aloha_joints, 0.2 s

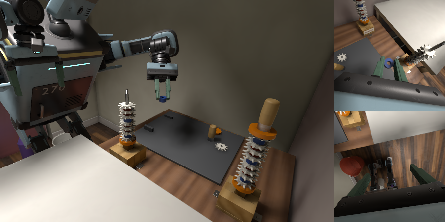R joints 147 45 -74 138 -54 98 -82, 291 -164 1007, 0 0 -100, 0 -100 0, 110. L joints 144 47 -101 114 -93 46 25, 569 99 980, 48 -52 -71, -74 -67 0, 25. Torso joints 312. Base. Camera 903 -399 1208, -48 76 -43, 83 56 7
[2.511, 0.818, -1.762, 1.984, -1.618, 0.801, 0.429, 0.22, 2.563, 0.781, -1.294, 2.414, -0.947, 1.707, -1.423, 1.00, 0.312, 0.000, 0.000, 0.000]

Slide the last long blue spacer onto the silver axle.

[2.564, 0.744, -1.700, 1.947, -1.523, 0.862, 0.414, 0.00, 2.563, 0.782, -1.293, 2.414, -0.947, 1.706, -1.424, 1.00, 0.312, 0.000, 0.000, 0.000]
